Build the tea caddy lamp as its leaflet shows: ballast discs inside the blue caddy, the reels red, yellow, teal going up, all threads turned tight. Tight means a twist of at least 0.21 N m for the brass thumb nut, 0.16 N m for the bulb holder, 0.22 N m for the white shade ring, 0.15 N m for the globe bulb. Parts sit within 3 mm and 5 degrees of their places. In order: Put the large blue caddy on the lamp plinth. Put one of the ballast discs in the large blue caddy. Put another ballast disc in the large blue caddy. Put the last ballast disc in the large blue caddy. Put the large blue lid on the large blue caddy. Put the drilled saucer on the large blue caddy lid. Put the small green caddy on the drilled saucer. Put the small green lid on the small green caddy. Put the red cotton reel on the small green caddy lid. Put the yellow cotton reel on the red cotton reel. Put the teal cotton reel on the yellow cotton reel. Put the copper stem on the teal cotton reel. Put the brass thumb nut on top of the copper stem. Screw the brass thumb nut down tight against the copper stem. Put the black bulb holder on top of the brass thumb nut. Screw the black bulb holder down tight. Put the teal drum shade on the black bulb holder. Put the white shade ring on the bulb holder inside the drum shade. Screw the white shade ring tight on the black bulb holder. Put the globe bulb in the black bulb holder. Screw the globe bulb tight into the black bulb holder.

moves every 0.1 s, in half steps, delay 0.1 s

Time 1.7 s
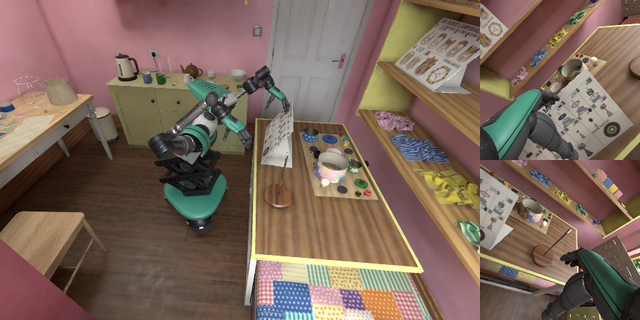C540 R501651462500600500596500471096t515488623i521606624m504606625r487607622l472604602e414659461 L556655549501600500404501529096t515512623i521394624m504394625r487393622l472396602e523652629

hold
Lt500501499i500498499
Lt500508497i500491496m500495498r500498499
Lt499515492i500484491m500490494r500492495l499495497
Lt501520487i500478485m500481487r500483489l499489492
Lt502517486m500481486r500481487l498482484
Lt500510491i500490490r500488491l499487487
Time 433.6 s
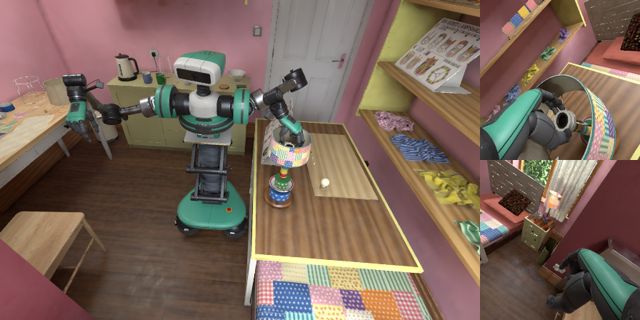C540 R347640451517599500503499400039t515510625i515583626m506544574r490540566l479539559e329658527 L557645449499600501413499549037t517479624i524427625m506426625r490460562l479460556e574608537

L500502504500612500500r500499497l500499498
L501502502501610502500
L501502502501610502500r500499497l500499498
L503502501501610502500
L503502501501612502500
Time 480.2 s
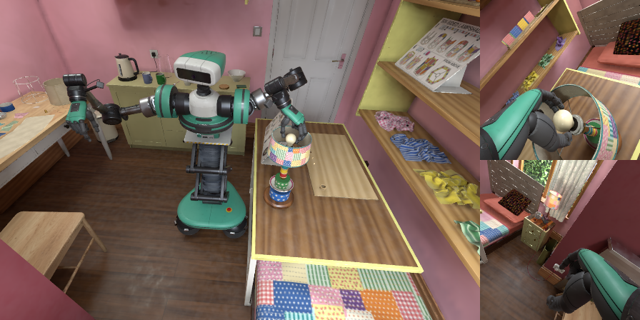C540 R347640451517599500503499400039t515510625i515583626m506544574r490540566l479539559e329658527 L557634449500600501408500540047t516484624i524422625m506422625r490460563l478460556e571602534

L502500499497402499500r500500502
L502498499499436498500
L500498500500474500500l501501501
L501500502
hold
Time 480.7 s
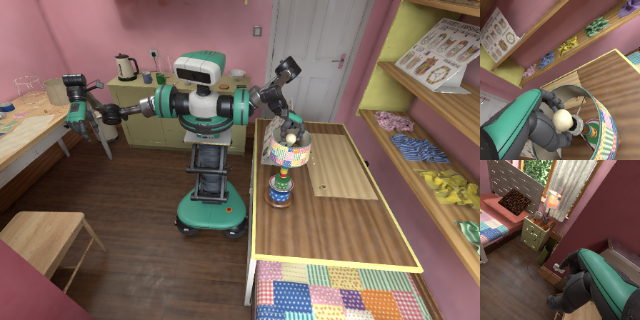C540 R347640451517599500503499400039t515510625i515583626m506544574r490540566l479539559e329658527 L557634449501600500403501476047t516484624i524422625m506422625r490460565l478461559e558589523

L503500501500500500500
Lt499495500i500505500m500505500
L500500500500504500500
L501500502500508500500t500495500i500505500m500505500
L501500502501508502500t500496500i500505500m500499500
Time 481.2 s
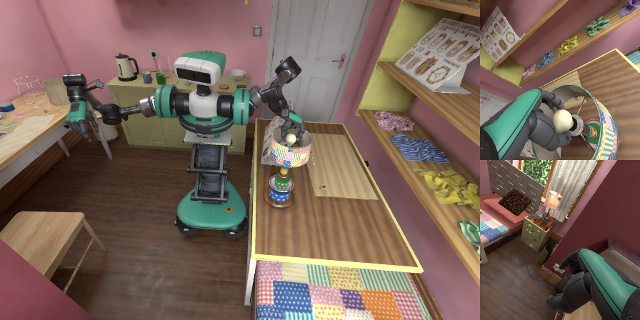C540 R347640451517599500503499400039t515510625i515583626m506544574r490540566l479539559e329658527 L557634449500600500403500477041t515481624i524426625m506425625r490460566l479461559e559589523

L500500500501524502500t500500499i500501500m500501500e510506518
L500500500501554502500t500494499i499502499m500503499
L499498503500582500500t500489498i499505499m500506499r500500497l500500498
L499498503498598501500t500490499e552554570
L502500504498604501500t499489498l501500497
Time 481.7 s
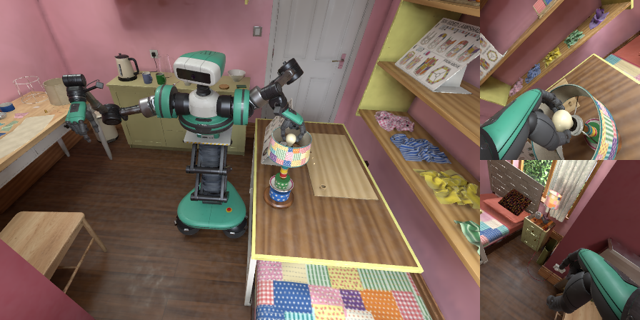C540 R347640451517599500503499400039t515510625i515583626m506544574r490540566l479539559e329658527 L557634449500600501401500511037t516479624i524427625m506426625r490460565l479461559e564594530

L502498504501606502500t499488498i499506499m500506498r500500497l501499497e561594553
L503500501501604502500t499486497i499506499
L503500501500604500500r500500497l500500498e548608524
L503500501500606500500r500500497l500500498
L503500501500606500500t498486497l500500498e519566514
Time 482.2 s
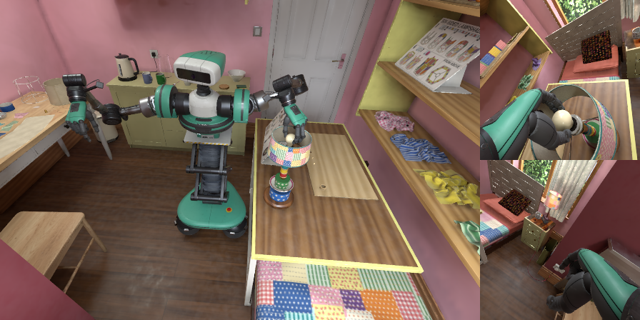C540 R347640451517599500503499400039t515510625i515583626m506544574r490540566l479539559e329658527 L557635449499600500447499585036t516479624i523428625m507427625r491460561l479460555e578617542

L504500500501606502500
L504500500501604502500t498487497r499499498l500499498
L504500500501604502500
L505500497501606502500
L505500497501584502500r500498499l500499499
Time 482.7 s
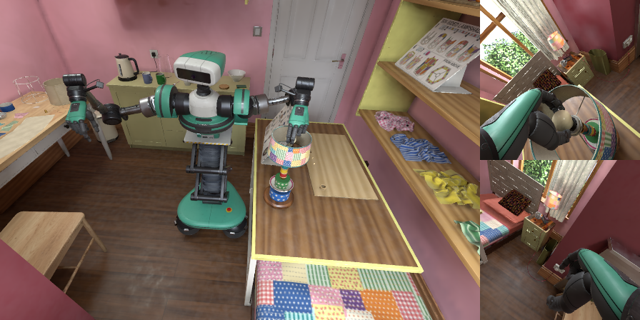C540 R347640451517599500503499400039t515510625i515583626m506544574r490540566l479539559e329658527 L557635449501600500534500594036t516479624i523428625m507427625r490460557l479460552e582631540

L504500498501546502500
hold
hold
hold
hold
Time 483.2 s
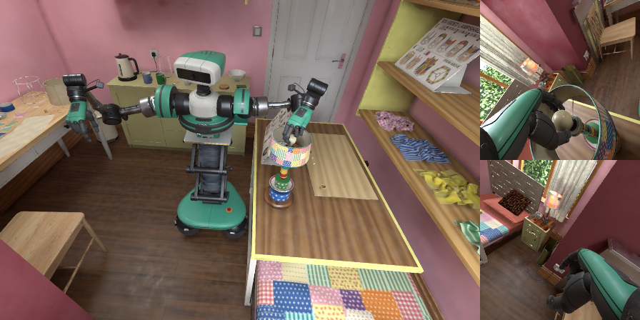C540 R347640451517599500503499400039t515510625i515583626m506544574r490540566l479539559e329658527 L557635449500600499568500574036t516479624i524428625m507427625r490458556l478459551e583635532

L504500498503496501500t498490498i500505499m500505499r500499500
L504500498503486501500t499497500i500502500m500502500
L504500498500456500500t500501500i500499500m500499500r500501500
L503500501500424500500t500501500i499498500m500498500r500501500
L501500502500402500500t500501500i499497500m500497500
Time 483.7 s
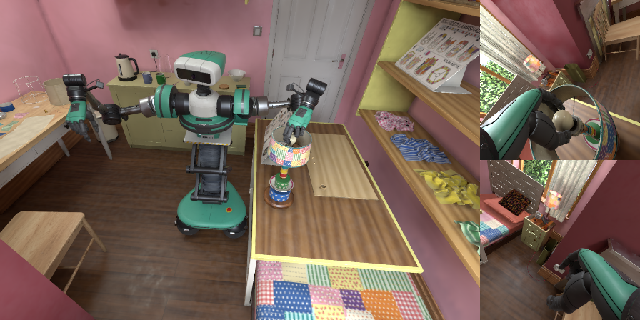C540 R347640451517599500503499400039t515510625i515583626m506544574r490540566l479539559e329658527 L557635449500600500559500581038t515481625i524428626m507427625r490458556l478459551e583634534

L499498503500396500500t500502500i500498500m500497500
L498498501499394498500t500503500i500497500m500497500
L497498499499394498500m500498500
L497500499499394498500i500498500r500500503l500501501
L497500499499394498500r500501504l500502505
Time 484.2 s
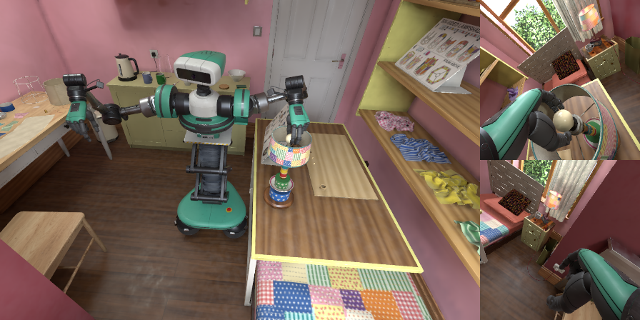C540 R347640451517599500503499400039t515510625i515583626m506544574r490540566l479539559e329658527 L557635449500600501476499597045t515483624i523423626m507422625r490458556l478459551e580623543

L497500499499394498500r500501508
L499498498499396498500
L499498498497396499500l501500504
L500500500497396499500r500500502l501500504
L500500500498394501500e426418440
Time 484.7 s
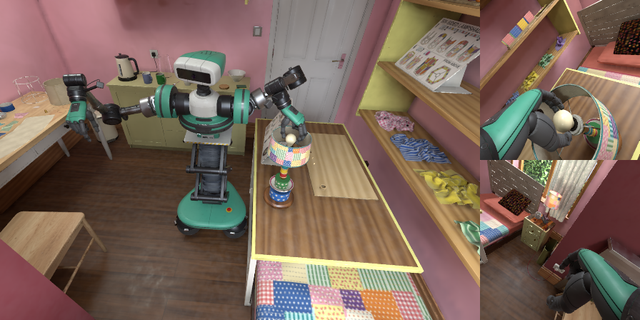C540 R347640451517599500503499400039t515510625i515583626m506544574r490540566l479539559e329658527 L557634449500600500408500540046t515484624i524422626m507422625r490460564l478461556e570601535

L500500500500402500500
L499498498500436500500
L500500500500474500500
hold
L504500503500500500500r500500501
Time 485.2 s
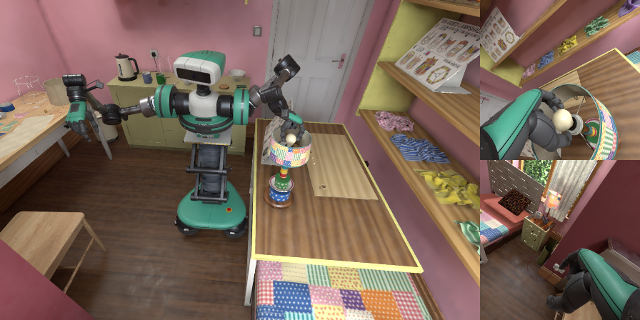C540 R347640451517599500503499400039t515510625i515583626m506544574r490540566l479539559e329658527 L557635449500600500403500476047t515484624i524422626m507422625r490460565l479461559e557588524

hold
L500500500500502500500t500495500i500505500m500505500
L500500500500504500500
L500500500500506500500t500495500i500505500m500505500
L501498502500508500500t500496500i500506500m499500500
